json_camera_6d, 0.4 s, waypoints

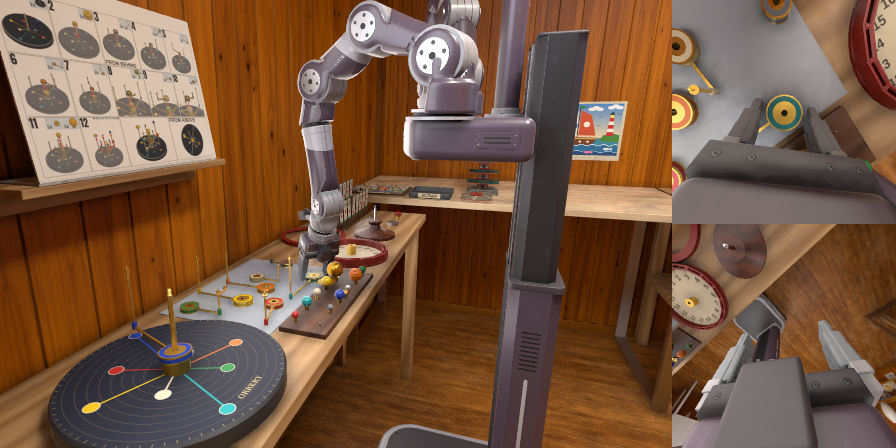R 309 -235 1457, 0 97 24, 75 -16 64, 94. L -58 129 1132, -17 80 58, 91 -10 41, 59. Base. Camera 426, 0 -97 -24
{"right": {"position": [0.309, -0.235, 1.457], "rotation": [-0.665, -0.180, 0.724, 0.747, -0.164, 0.645], "gripper": 0.094}, "left": {"position": [-0.058, 0.129, 1.132], "rotation": [-0.381, -0.597, 0.706, 0.908, -0.100, 0.406], "gripper": 0.059}, "base": [0.000, 0.000, 0.000]}

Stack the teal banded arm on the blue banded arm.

{"right": {"position": [0.309, -0.235, 1.458], "rotation": [-0.665, -0.179, 0.725, 0.746, -0.163, 0.645], "gripper": 0.094}, "left": {"position": [-0.058, 0.131, 1.132], "rotation": [-0.381, -0.597, 0.706, 0.908, -0.099, 0.406], "gripper": 0.019}, "base": [0.000, 0.000, 0.000]}
